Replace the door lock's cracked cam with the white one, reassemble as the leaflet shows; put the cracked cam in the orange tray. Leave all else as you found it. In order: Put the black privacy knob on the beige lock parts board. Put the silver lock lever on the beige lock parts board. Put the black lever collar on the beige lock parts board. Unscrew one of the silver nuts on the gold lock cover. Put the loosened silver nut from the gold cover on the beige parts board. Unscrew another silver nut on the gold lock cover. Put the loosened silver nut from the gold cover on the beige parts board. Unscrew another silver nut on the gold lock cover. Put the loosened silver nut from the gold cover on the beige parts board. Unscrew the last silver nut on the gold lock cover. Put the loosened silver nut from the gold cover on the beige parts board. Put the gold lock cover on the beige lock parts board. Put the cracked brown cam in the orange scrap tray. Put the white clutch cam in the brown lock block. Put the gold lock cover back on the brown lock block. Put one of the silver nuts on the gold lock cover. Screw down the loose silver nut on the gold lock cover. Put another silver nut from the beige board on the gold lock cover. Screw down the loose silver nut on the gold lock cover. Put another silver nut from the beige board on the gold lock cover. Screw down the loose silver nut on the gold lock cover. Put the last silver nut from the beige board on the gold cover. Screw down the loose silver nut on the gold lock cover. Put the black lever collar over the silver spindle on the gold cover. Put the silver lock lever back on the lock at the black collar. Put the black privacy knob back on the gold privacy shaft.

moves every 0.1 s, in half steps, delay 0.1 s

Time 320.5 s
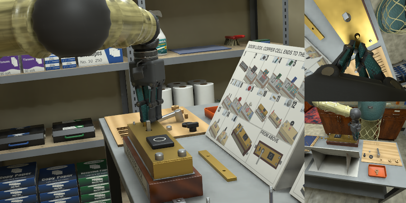C512 R493567533501600501417500556013e471500414

R500504500
R500504502
hold
hold
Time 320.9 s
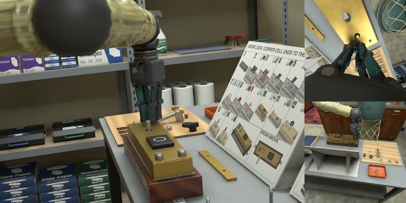C512 R493567533501600500418501557013e471500415

R500504500500542500500e500502500
R500504500500586500500e500504500
R500504500498602500500e500504502
R500504500500602500500
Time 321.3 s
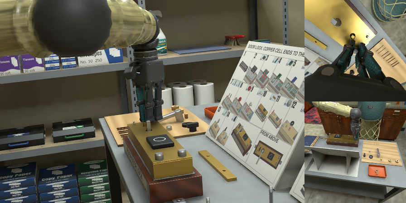C512 R493567533501600500463500593013e471500415

R500504500500602500500e500502500
R500504500500602500500e502506502
R500504500500604500500e502504502
R500504502500604500500e501494504
